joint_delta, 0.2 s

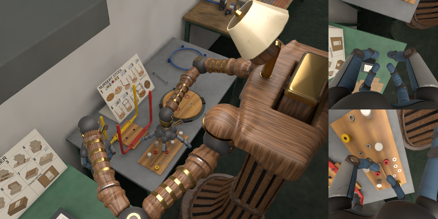R joints 24 63 -109 114 58 -86 -16, 450 51 81, 0 0 -100, -38 93 0, 34, tips 0 -27 163, 146 0 157, 0 27 163, -144 0 160. L joints 83 87 -83 118 91 -98 95, 538 485 389, 0 0 -100, -50 -87 0, 39, tips 0 30 179, 30 0 179, 0 -29 179, -29 0 179. Torso joints 378. Base. Camera -85 923 1579, 35 -56 -75, -84 -54 1

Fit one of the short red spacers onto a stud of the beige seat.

R496487485489484511495501t500499500i500500500m500500501r497500497 L500500500500500500500501t500500501i500500500m500500500r500500500 B500500500
